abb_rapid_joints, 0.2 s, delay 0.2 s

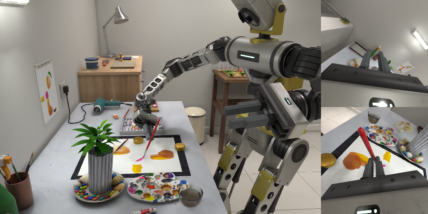R joints 48 55 -75 85 -46 45 57, 456 -157 82, 13 84 -53, 87 16 47, 8. L joints 109 101 -111 117 -102 5 -144, 497 396 386, 96 -28 -10, -20 -86 47, 22. Torso joints 425. Base. Camera 812 762 572, -38 -86 -34, -91 40 0
T_ROB_R: MoveAbsJ [48.0,54.6,-75.1,84.7,-46.3,45.3,56.8], vmax, fine, tool0;
T_ROB_R: g_MoveTo 8.1;
T_ROB_L: MoveAbsJ [108.8,100.8,-110.5,117.1,-101.6,5.3,-144.0], vmax, fine, tool0;
T_ROB_L: g_MoveTo 21.9;
Set_torso [424.7];
Set_base [0.0,0.0,0.0];

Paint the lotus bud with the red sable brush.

T_ROB_R: MoveAbsJ [50.9,48.7,-74.9,76.0,-46.6,48.9,56.8], vmax, fine, tool0;
T_ROB_R: g_MoveTo 0.2;
T_ROB_L: MoveAbsJ [108.8,100.8,-110.6,117.0,-101.7,5.3,-143.9], vmax, fine, tool0;
